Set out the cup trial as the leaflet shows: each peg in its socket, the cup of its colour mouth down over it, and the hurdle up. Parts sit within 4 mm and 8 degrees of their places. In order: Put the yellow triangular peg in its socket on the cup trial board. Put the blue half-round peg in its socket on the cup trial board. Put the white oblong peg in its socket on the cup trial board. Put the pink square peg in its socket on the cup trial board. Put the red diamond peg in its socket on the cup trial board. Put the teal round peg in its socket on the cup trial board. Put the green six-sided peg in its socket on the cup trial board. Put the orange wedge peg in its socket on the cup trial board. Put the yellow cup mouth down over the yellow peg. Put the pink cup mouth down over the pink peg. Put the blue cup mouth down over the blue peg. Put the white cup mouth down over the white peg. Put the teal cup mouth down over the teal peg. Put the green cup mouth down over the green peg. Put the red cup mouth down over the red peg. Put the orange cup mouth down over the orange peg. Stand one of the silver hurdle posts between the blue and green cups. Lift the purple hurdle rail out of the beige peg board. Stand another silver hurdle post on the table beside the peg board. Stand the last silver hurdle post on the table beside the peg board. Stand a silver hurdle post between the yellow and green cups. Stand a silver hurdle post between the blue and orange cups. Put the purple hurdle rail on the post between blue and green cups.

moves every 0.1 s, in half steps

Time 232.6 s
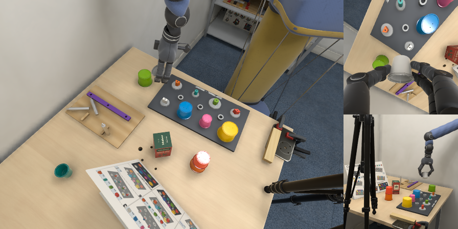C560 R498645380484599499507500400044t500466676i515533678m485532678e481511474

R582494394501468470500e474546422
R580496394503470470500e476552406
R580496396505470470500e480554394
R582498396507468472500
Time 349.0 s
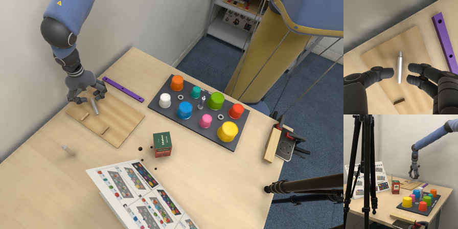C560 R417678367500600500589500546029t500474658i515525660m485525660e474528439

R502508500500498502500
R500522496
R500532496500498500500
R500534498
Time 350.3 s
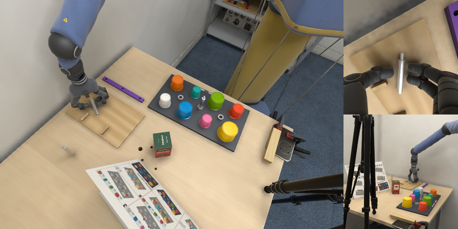C560 R417689366500600500588500547029t500474658i515525660m485525660e474534434

R502508502
R502508502
R502508502
R502494502
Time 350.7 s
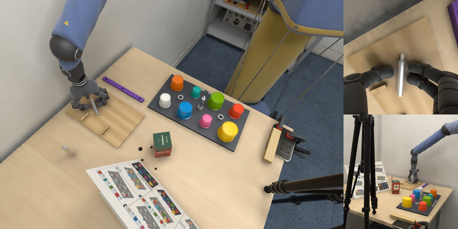C560 R417691366500600500588500547029t500474658i515525660m485525660e474536433

R502494502
hold
hold
hold
hold
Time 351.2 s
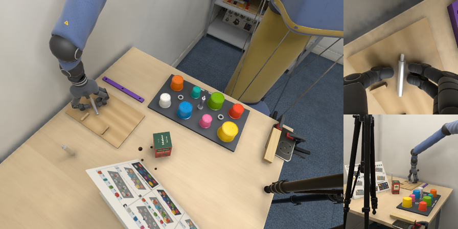C560 R417690366500600500588500547029t500473658i515525660m485525660e474535433

Rt500504500i500497500m500497500
Rt500505500i500495500m500495500
Ri500495500m500495500
Rt500503501i500495500m500495500
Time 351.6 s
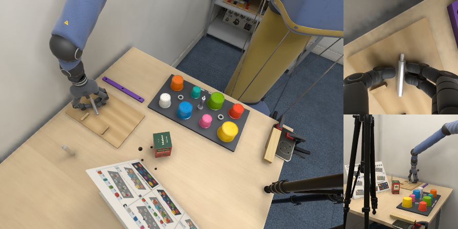C560 R417690366500600500588500547020t500478658i515521660m485520660e474535433

Rt500502501i500495500m500495500
Rt500503500i500495500m500495500
Rt500503500i500495500m500495500
Rt500504500i500495500m500495500
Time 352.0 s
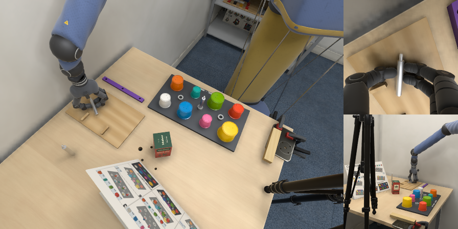C560 R417690366500600500588500547013t500480659i515516660m485515661e474535433

Rt500500499i500499500m500499500
Rt500501498i500499499m500499499
Rt500503497i500498498m500497498
Rt500505497i500497497m500496497
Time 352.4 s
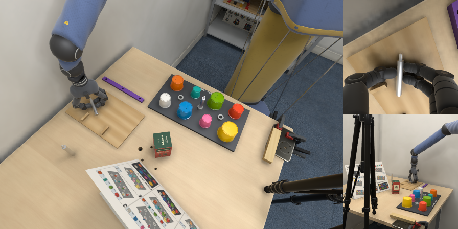C560 R417691366500600500588500547012t500481658i515515660m485515660e474535433

Rt500504498i500497498
Rt500505498i500496499m500496498
hold
hold
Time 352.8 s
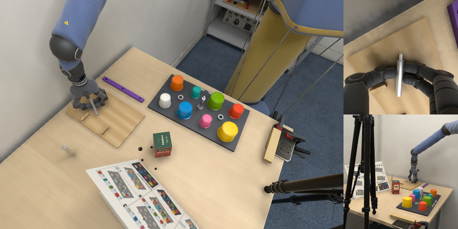C560 R417691366500600500588500547011t500481658i515514660m485514660e474535433

R502494502
R502488502
R502478500
R502468500
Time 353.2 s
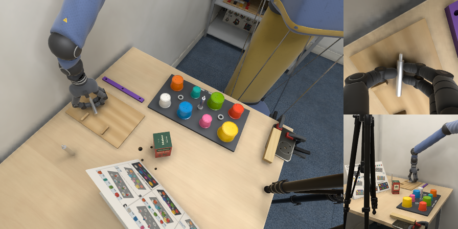C560 R417688366500600500588500548011t500481658i515514660m485514660e474534434

R500452500502496502500
R496438498504488504500
R494444490510476506500
R490460486516466510500
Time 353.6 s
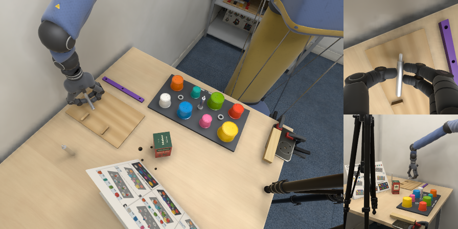C560 R415677365495600505580501559011t500481658i515514660m485515660e474530436

R488472482518462512500
R486478482516462514500
R488482484514460516500
R488484486514462518500
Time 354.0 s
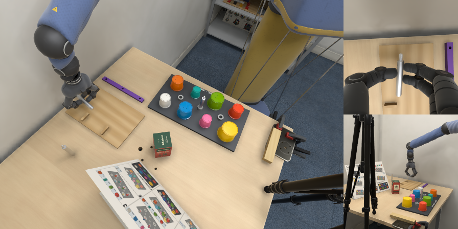C560 R411673361482597513559500580011t500481658i515514660m485515660e474533433

R488484484512462520500
R488484482512464522500
R488486484510466524500
R488488484511468528500
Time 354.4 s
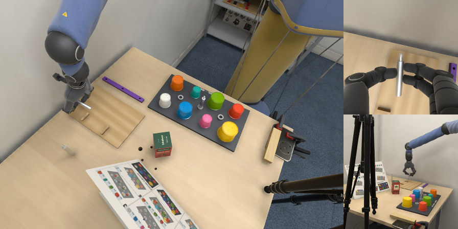C560 R407670358462591514535500594011t500481658i515514660m485515660e474534432

R488486484509472530500
R488488482507474530500
R486490484507476532500
R486490486507478536500
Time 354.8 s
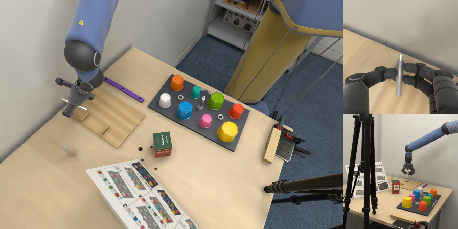C560 R403667353439579510516500599011t500481658i515514660m485515660e474534432

R486490484505480538500
R486492484503484538500
R488494486501486538500
R486494484501488538500
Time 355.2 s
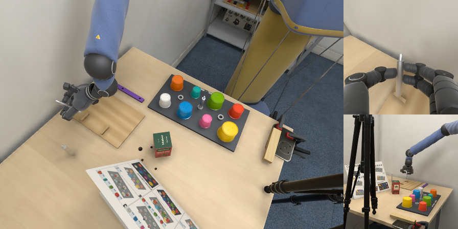C560 R399666349419559503504500600011t500481658i515514660m485515660e474536431

R486494484501490540500
R486496486499490540500
R488500488497492536500
R490502492499492532500t500504499i500496498
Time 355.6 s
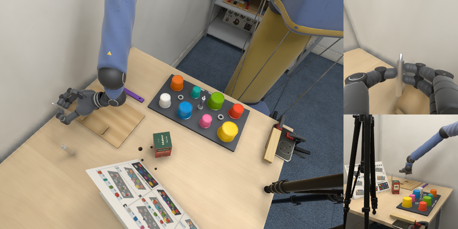C560 R395665345406535498498500600011t500481658i515514660m485515660e475543427

R492504492499494528500
R494504494496494524500
R496508496496494520500
R494510498498496520500
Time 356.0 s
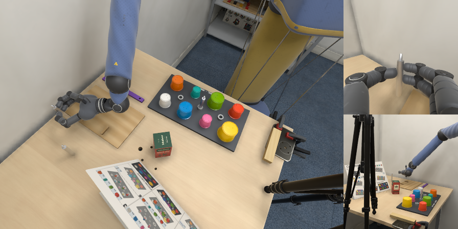C560 R393667344402519495495500600011t500481659i515514660m485514660e476549424

R496516498498496520500
R498522496498496520500
R498526498498496518500
R500528498498496514500
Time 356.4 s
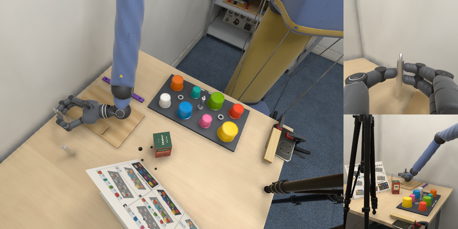C560 R392673343400506493493500600011t500481659i515514660m485514660e478557417

R502522500498498510500
R504510500498500506500
R504502502
R502498502
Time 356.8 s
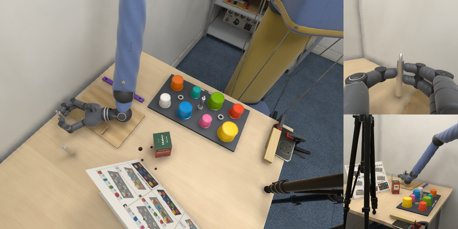C560 R392675343400502493493500600011t500481659i515514660m485514660e480562412

hold
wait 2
R502498502
R502502502
R504506502
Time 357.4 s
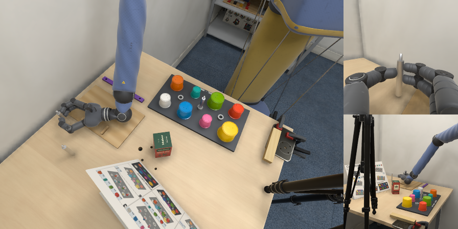C560 R392676343400502493493500600011t500481659i515514660m485514660e480563412

R504506500
R502506500
R502506502
R502494502
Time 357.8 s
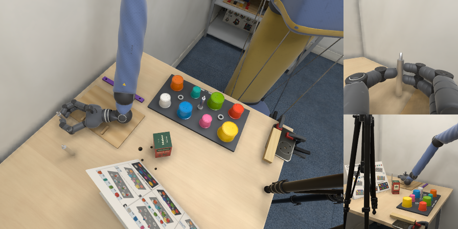C560 R392679343400502493493500600011t500481659i515514660m485514660e481565411

R502490502
Rt500505498i500495497m500496499
hold
hold
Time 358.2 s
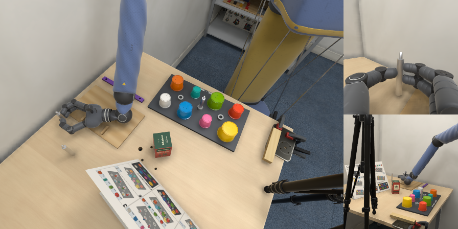C560 R392678343400502493493500600010t500482659i515513659m485514660e481564411

hold
R502494502t500503499i500497499m500497499
R502492502t500501500i500499500m500499500
Rt500499500i500501500m500501500
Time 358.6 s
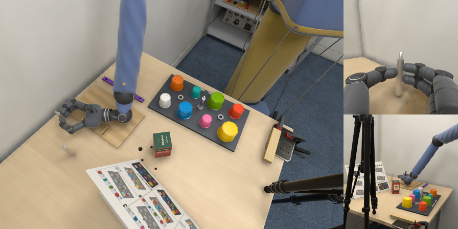C560 R392678343400502493493500600010t500481659i515513659m485515661e481564411

Rt500498500i500502500m500502500
Rt500495500i500506500m500507500
Rt500494500i500509501m500509500
Ri500508501
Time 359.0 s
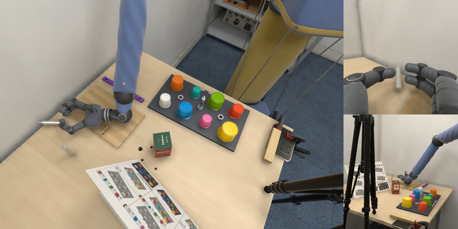C560 R392678343400502493493500600022t500476659i515520660m485521661e481564411

hold
hold
hold
Ri500501500
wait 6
R502494502
hold
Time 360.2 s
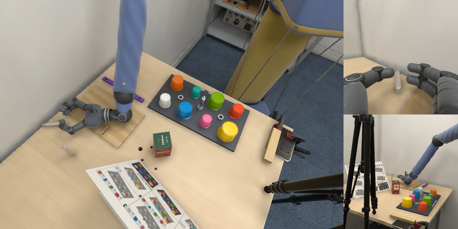C560 R392677343400502493493500600027t500475659i515524660m485524661e481564411

hold
hold
R502492502500498492500t500499500i500501500m500501500
R502488502502498480500
R502484504503498470500
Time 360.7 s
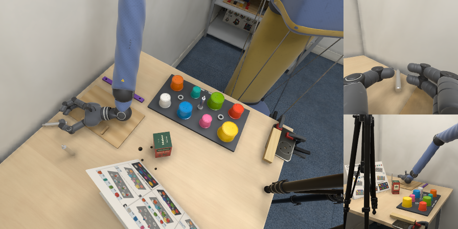C560 R392677343401509492492500600028t500474659i515524660m485524661e479560416

R502482504503496462500
R500480502503496456500
R498482500505496452500
R494486498505496448500
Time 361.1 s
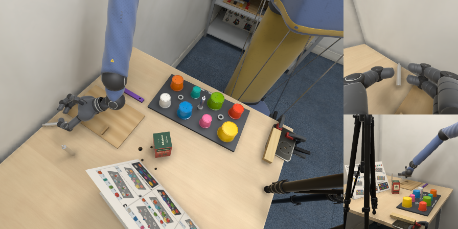C560 R392675343409540489488500599028t500474659i515525660m485525661e475546427

R490490500507496448500
R490492500507496448500
R488494498507496450500
R484498496507494450500
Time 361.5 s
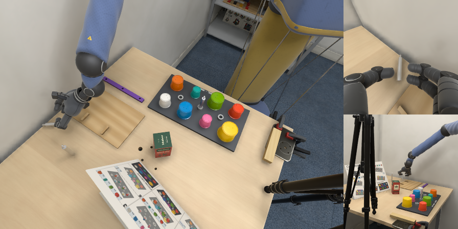C560 R390675342430571489485500599028t500474659i515525660m485525661e474537431

R482500496509494450500
R480502496509494452500
R482506494507494458500
R484506496507494464500
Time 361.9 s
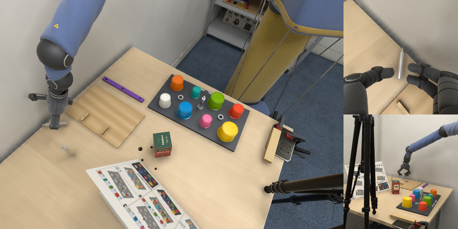C560 R386677341459591492480500598028t500474659i515525660m485525661e475541426

R486504496505496470500
R488504498506498476500
R490502498506498480500
R494500498504498486500
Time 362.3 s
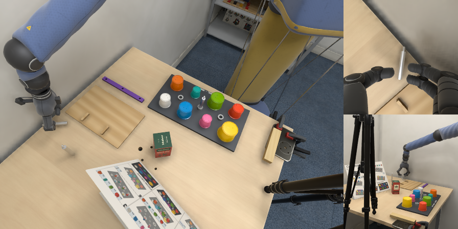C560 R383680340479598495477501597028t500474659i515525660m485525661e478551412

R498500500504498492500
hold
R504496502
R504494504500500500500
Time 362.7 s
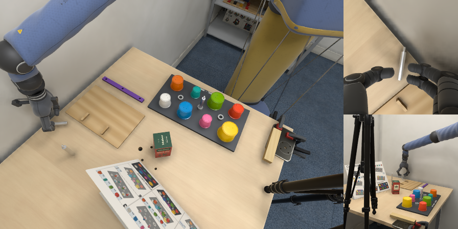C560 R382680340483598496476500597028t500474659i515525660m485525661e480555406

hold
hold
hold
R504496504
R504500504
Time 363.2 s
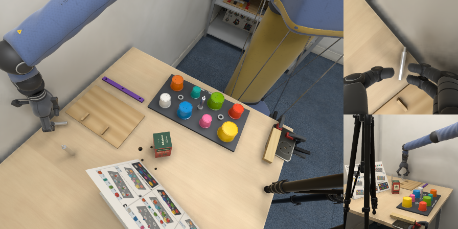C560 R382680340483599496476500597028t500474659i515525660m485525661e480555405

R504510504500502500500
R504520504
R506526504500500498500
R504524504
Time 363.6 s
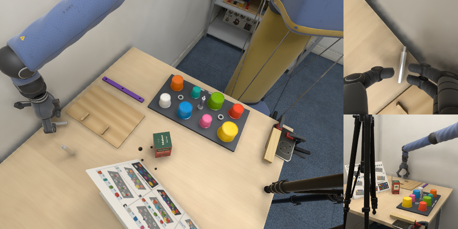C560 R382685340484599496477500597028t500474659i515525660m485525661e482559400

R506518502
R506510506
hold
hold
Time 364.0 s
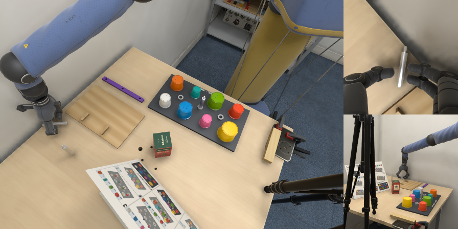C560 R382689340485599496477500597028t500474659i515525660m485525661e484562397

hold
hold
hold
R510496506
R512496508
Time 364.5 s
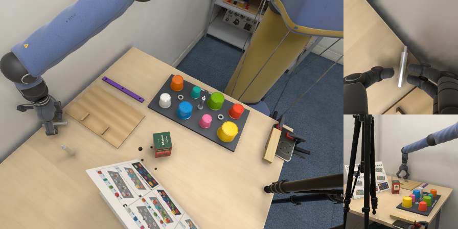C560 R382689340485599496477500597028t500474659i515525660m485525661e483562397

R512496508
hold
hold
R508498506
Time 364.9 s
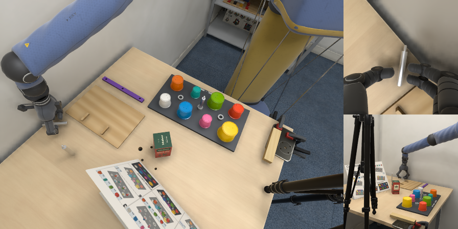C560 R382689340484599496477500597028t500474659i515525660m485525661e483562399

R508500506
R508504506
R508506504
R508506506
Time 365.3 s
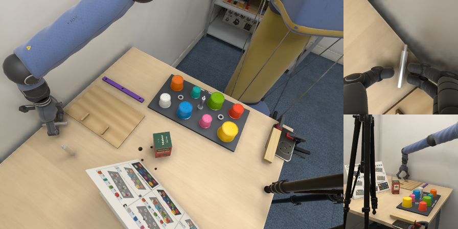C560 R382691340485599496477500597028t500474659i515525660m485525661e484563397

R508506506
R508506506500502500500
R510506504e523528454
R510492504m500501500e514514478
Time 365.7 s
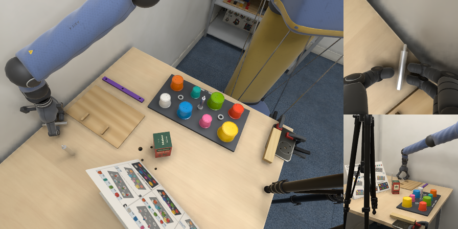C560 R382692340485599497478500597028t500474659i515525660m485524659e485565394

Re512516480
hold
hold
hold
hold
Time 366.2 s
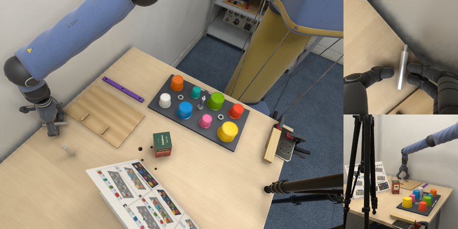C560 R382692340485599496478500597029t500474659i515525660m485525660e484564395

Rt500505500i500495500m500495500
hold
Rt500505500i500495500m500495500
Rt500503500i500495500m500495500
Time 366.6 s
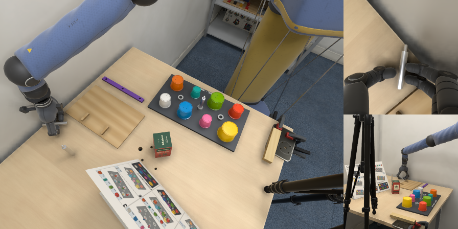C560 R382692340485599496478500597019t500479659i515520660m485520660e484564395

Rt500503500i500495500m500495500
Rt500503500i500495500m500495500
Rt500504500i500495500m500495500
Rt500504500i500499500m500495500
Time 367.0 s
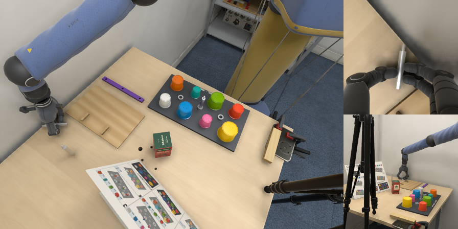C560 R382692340485599496478500597010t500482659i515515661m485515660e484564395

Rt500499499m500495500
Rt500500498i500498498m500499499
Rt500502498i500496498m500498498
Rt500505498i500496498
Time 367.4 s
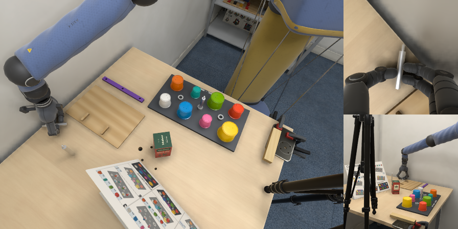C560 R382692340485599496478500597010t500482658i515514660m485513660e484564395

hold
R510496508i500496499m500498499
Rm500497498
hold
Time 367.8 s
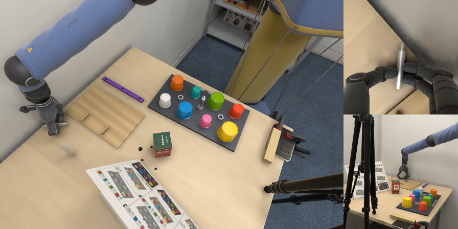C560 R382692340485599496478500597009t500482659i515514660m485513660e484564396

Ri500496498
hold
hold
R514496502
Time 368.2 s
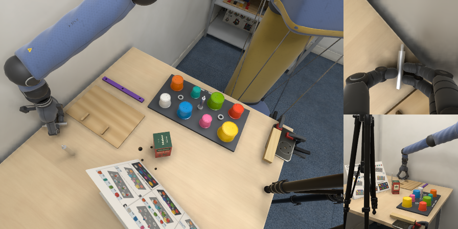C560 R383692340485599496478500597009t500482659i515514660m485513659e484564396

R520496496
R522496494
R522496492
R522496490
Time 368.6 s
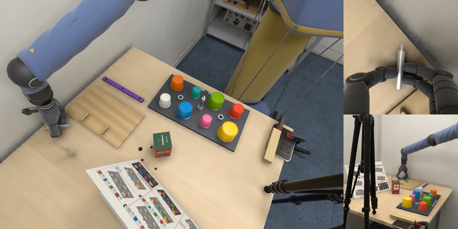C560 R386691337484599496478500597009t500482659i515514660m485513659e483563399

R522496490
R520492492
R520490492
R520486494500504500500
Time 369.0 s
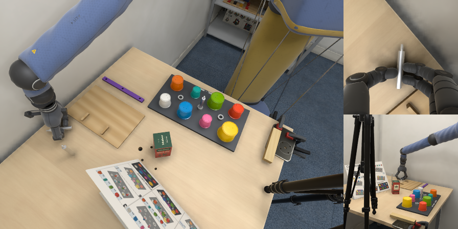C560 R389691334484599496478500598009t500482659i515514660m485513659e482561401

R520484496
R518482498500504500500
R518482498500504500500
R516484498500504500500
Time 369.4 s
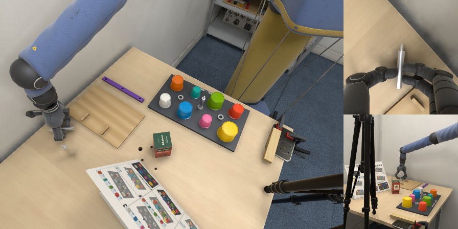C560 R393688333484599497481500598009t500482659i515513660m485513659e481558404

R512486498
hold
R504494502
hold
R504494502500502500500
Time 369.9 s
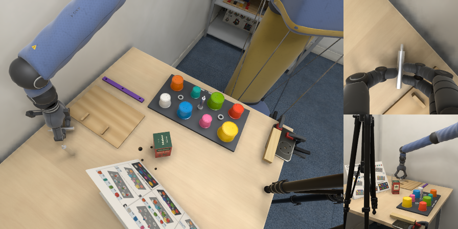C560 R393687333484599497482500598009t500482659i515513660m485513659e480557405

Ri500496498m500498500
hold
hold
hold
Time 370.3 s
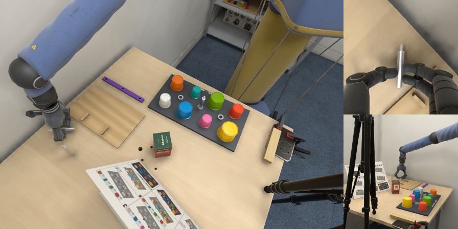C560 R393687333484599498483500598009t500482659i515513660m485513660e480557405

R502496502
hold
R502494502
hold
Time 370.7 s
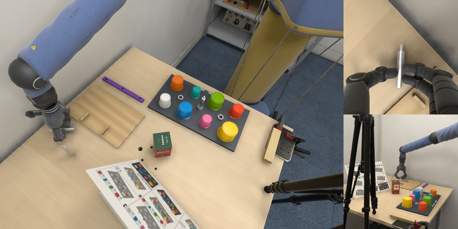C560 R393687332484599498483500598008t500482659i515513660m485513660e480557404

Rt500505498i500496498m500497499
hold
R504494504
R506488506
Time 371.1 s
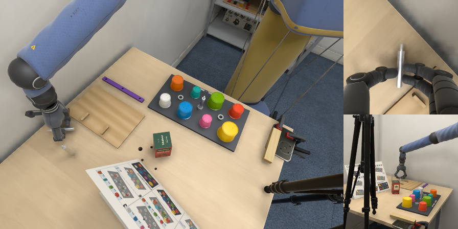C560 R393687333484599498483500598008t500483659i515513660m485513660e480557404

R512480514
R522472524
R531470533498502498500
R537476539498504496500
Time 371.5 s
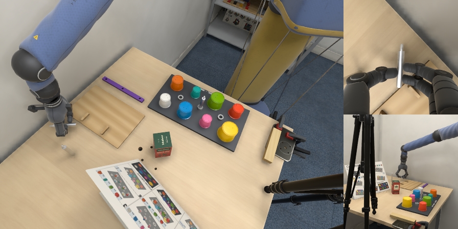C560 R397682337484599497483500599008t500483659i515513660m485513660e477550414

R539482541500504496500
R541488543502504496500
R541494543500506496500
R539496543500506496500
